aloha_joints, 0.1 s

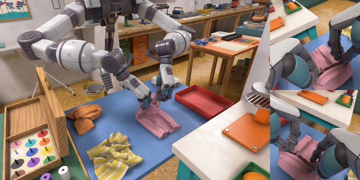R joints 87 56 -75 97 72 -53 38, 761 -238 110, -17 26 -95, 98 17 -13, 0, tips 22 52 151, 31 70 154, 6 68 154. L joints 86 20 -73 90 48 -69 64, 762 -140 109, -18 -25 -95, -98 17 13, 0, tips 19 -57 149, 26 -66 153, 5 -68 153. Torso joints 484. Base. Camera 1302 -621 585, -73 46 -51, 55 83 -5
[1.503, 0.346, -1.278, 1.573, 0.835, -1.197, 1.111, 0.00, 0.019, -0.057, 0.149, 0.026, -0.066, 0.153, 0.005, -0.068, 0.153, 1.521, 0.983, -1.304, 1.698, 1.260, -0.920, 0.658, 0.00, 0.022, 0.052, 0.151, 0.031, 0.070, 0.154, 0.006, 0.068, 0.154, 0.484, 0.000, 0.000, 0.000]

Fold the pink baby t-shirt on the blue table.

[1.513, 0.322, -1.267, 1.497, 0.882, -1.184, 1.051, 0.00, 0.026, -0.081, 0.137, 0.029, -0.047, 0.145, 0.007, -0.059, 0.149, 1.532, 0.942, -1.299, 1.623, 1.307, -0.944, 0.599, 0.00, 0.023, 0.063, 0.148, 0.030, 0.060, 0.150, 0.006, 0.065, 0.152, 0.484, 0.000, 0.000, 0.000]
